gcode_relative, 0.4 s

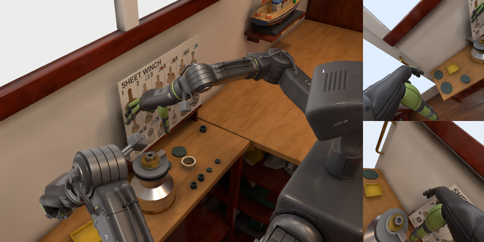R 553 9 286, 23 8 -97, 86 45 24, 96, tips 15 -12 123, 24 105 124, 6 106 125, -10 41 66, -21 39 60. L 380 403 393, 0 0 -100, -100 0 0, 96, tips 15 12 123, 24 -105 124, 6 -106 125, -10 -41 66, -21 -39 60. Base. Camera -53 669 979, 47 -64 -61, -81 -59 0

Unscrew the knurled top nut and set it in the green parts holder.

T1 G91 G1 X-20.8 Y-28.7 Z-2.9 A-3.3 B9.5 C-9.9 S96.0
